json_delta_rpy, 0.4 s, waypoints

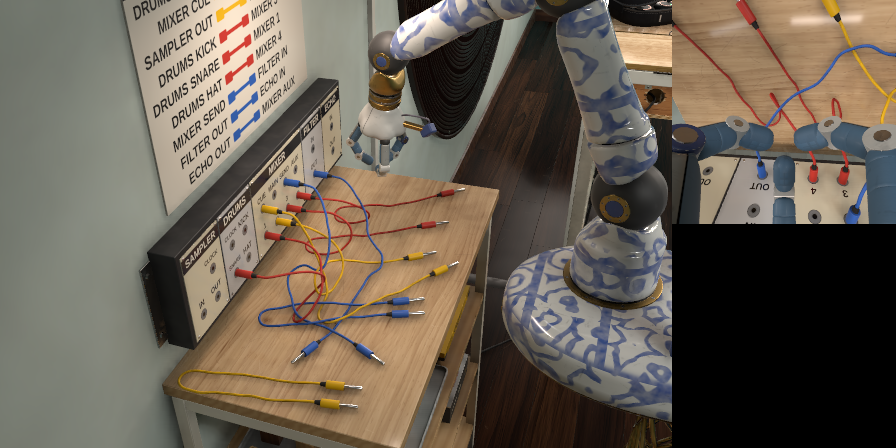R 518 -117 175, 14 -12 -98, 53 85 -2, 20, tips 0 -18 133, 15 9 133, -15 9 132. Base. Camera 90 1079 896, 33 -76 -56, -93 -37 -5

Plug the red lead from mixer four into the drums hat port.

{"arm": {"position": {"x": -47.6, "y": -88.7, "z": -25.5}, "rotation": {"roll": 2.8, "pitch": 4.0, "yaw": -44.7}, "thumb": {"thumb_x": 0.0, "thumb_y": 0.1, "thumb_z": 0.0}, "index": {"index_x": 0.3, "index_y": -0.2, "index_z": 0.1}, "middle": {"middle_x": -0.1, "middle_y": 0.1, "middle_z": 0.1}}}
